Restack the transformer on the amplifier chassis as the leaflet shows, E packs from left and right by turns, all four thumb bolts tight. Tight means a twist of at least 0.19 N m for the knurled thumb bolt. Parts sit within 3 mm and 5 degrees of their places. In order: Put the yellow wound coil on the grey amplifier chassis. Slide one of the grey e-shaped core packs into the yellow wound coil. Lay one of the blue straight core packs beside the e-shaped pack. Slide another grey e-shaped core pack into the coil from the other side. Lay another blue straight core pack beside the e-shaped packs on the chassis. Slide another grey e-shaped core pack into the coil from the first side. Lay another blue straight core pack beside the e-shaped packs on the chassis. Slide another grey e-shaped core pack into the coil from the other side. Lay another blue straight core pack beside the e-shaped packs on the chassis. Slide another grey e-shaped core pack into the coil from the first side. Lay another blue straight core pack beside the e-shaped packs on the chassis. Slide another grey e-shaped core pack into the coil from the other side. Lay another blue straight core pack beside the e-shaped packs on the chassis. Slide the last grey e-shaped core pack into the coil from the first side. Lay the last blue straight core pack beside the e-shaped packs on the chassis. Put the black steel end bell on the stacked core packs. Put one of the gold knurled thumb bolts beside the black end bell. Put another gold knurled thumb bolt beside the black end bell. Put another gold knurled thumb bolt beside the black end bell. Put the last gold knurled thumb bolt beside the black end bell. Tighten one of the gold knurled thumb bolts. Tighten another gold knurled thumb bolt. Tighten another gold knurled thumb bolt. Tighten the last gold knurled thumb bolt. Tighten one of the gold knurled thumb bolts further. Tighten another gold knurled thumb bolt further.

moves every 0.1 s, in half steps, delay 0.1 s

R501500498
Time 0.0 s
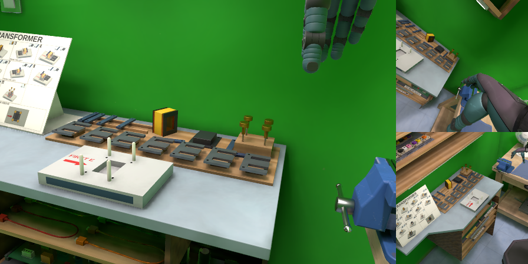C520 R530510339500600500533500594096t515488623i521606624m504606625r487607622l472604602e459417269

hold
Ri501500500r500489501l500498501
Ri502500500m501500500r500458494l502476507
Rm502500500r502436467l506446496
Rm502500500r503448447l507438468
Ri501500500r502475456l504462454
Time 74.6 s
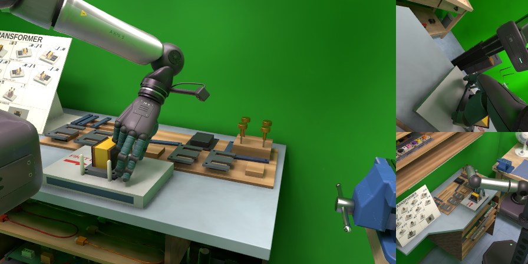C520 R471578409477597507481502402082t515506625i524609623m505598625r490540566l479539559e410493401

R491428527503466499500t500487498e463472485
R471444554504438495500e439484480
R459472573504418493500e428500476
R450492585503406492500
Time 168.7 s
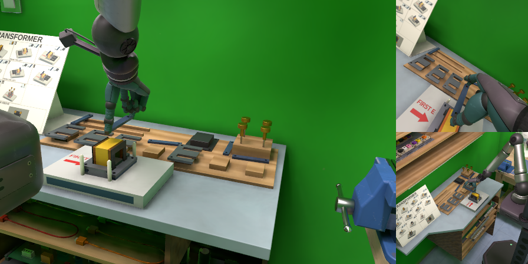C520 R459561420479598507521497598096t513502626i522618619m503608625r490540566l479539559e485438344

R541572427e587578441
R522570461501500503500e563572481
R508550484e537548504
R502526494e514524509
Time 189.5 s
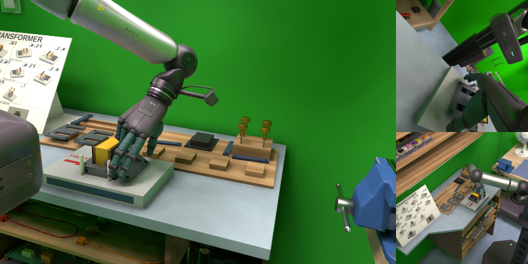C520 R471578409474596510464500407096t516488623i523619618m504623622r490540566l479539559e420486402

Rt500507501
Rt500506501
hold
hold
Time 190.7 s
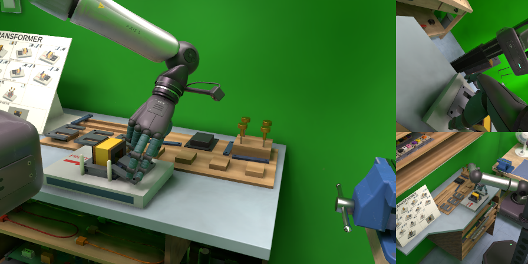C520 R477577407476597507481502402096t514496624i523620617m504619623r490540566l479539559e419487402

hold
hold
Rt500510500m500491502
Rt500519500m500486504
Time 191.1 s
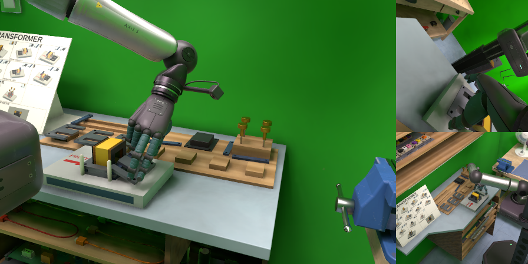C520 R478577407476597507482502402096t515496624i523620617m504619623r490540566l479539559e418487402

Rm500487503
Rm500490501
hold
Rm500495499
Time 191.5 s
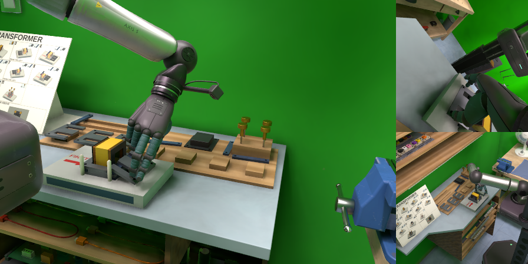C520 R477577407476597507482502402083t515514624i523620617m504603626r490540566l479539559e418487402

hold
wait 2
Rt500492500m500511499
Rt501486500
Rt501486500m500510499
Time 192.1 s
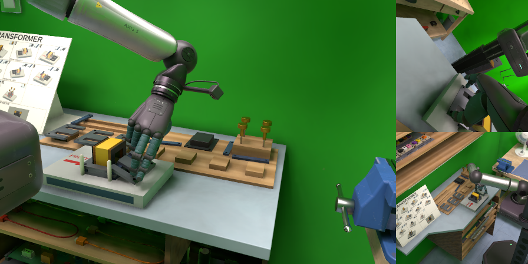C520 R477577407476597507482502402086t514511625i523620617m504605625r490540566l479539559e418487402

Rt500489500m500506500
Rt500493500
hold
hold
hold
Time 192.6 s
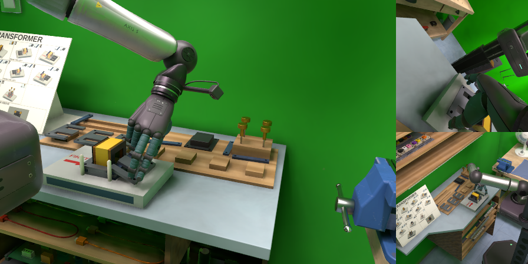C520 R477577407476597507482502402096t515496625i523620617m504614625r490540566l479539559e418487402

hold
R494508498503504505500
R488516498503508509500
R489520496503508509500
R494518498
R499510497
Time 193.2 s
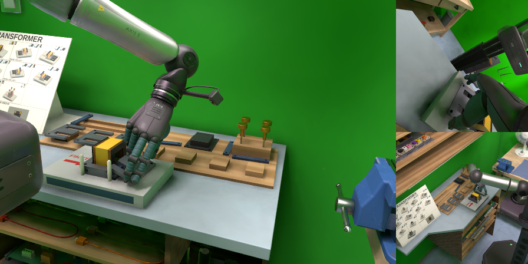C520 R476579407473596509478503402096t515496625i523620617m504614625r490540566l479539559e420488402

hold
hold
Rt500508500m500493501
Rt500512500m499488502
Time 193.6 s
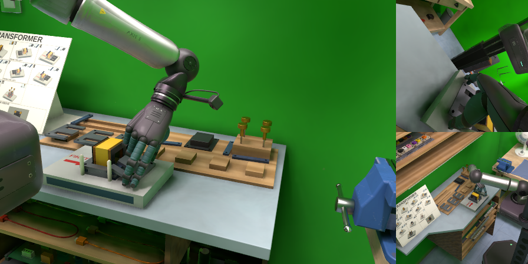C520 R475580407472596509478503403096t515496625i523620617m504613625r490540566l479539559e420488403

hold
Rt499510499m500488501
Rt499512500m500486502
Rt497513501
Rt496512501
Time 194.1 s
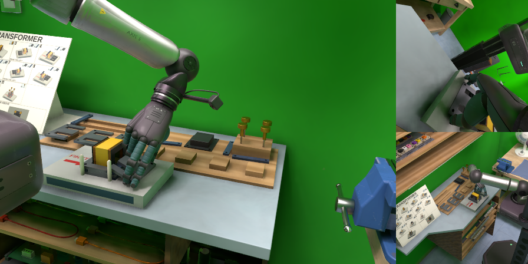C520 R475580407472596509478503403096t516503624i523620617m503608626r490540566l479539559e420488403

Rt496512502
hold
hold
hold
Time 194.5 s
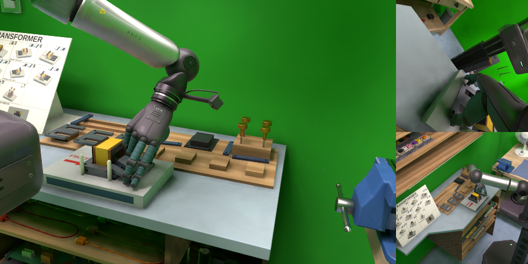C520 R475580407472596509478503403096t512502626i523620617m503608626r490540566l479539559e420488403

hold
R501496498
R501492498
R501488498
R499486497
R496488499
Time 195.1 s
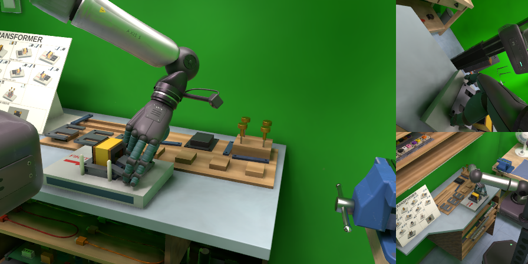C520 R475579407472596509478503403096t512502626i523620617m503608626r490540566l479539559e420488402

R492492499
R491494501
R489496501
R489496501
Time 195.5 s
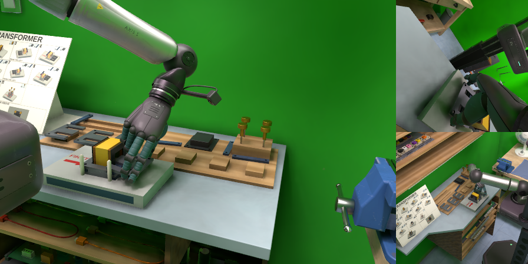C520 R474578407472596509478503403096t513502626i523620617m503608626r490540566l479539559e419486402

R489496501
R489496503
R489496503
R489496503
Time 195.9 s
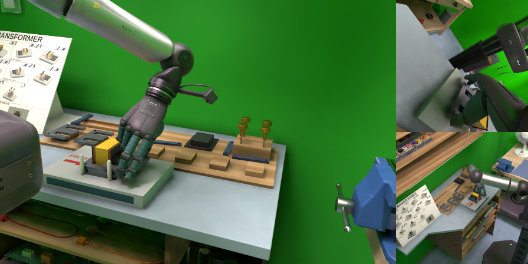C520 R472578408472596509478503403096t512502626i523620617m503608626r490540566l479539559e417486402

R489496501
R489498501
R492498499
hold
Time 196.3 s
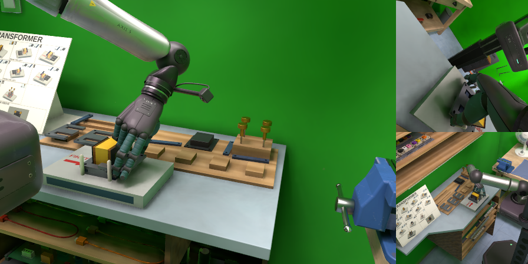C520 R470577409472596509478503403096t512502626i523620617m503608626r490540566l479539559e416485401

R498498499
hold
hold
hold
Rt504494499m500508499
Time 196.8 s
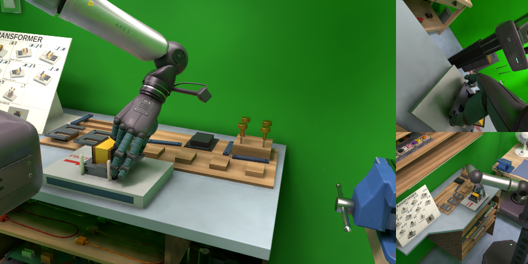C520 R469577409472596509478503403096t513502626i523620617m503608626r490540566l479539559e415485401

Rt506490498m500511497
Rt508486497m500513496
R501500496t503490498m500507498
Rt498495499m500499500
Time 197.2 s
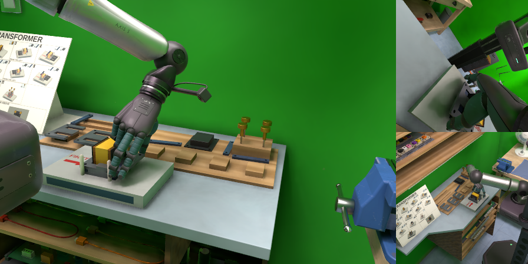C520 R469577409472596509478503403096t519491624i523620617m503619623r490540566l479539559e415485401

Rt496499500m501495501
Rt497499500
Rt498499500
hold
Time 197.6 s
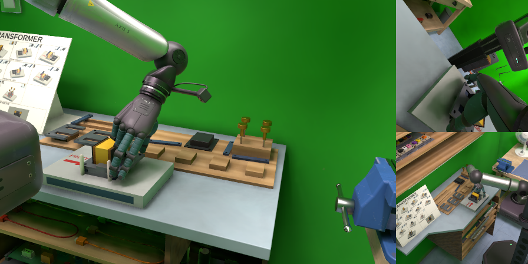C520 R469577409472596509478503403096t516488623i523620617m504616624r490540566l479539559e415485401

hold
R517500493
R531498489
R539496486497496495500e513512504
R535494489497492489500e495516503
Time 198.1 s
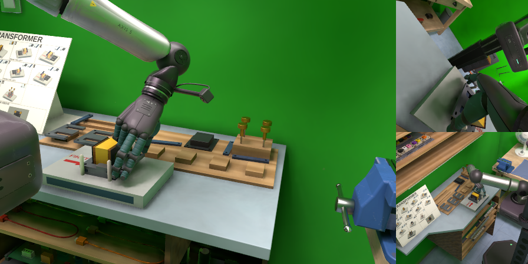C520 R471577408472596509478503403096t515487623i523620617m504615624r490540566l479539559e417485402

R522496492e489512501
hold
hold
R501500496500498500500
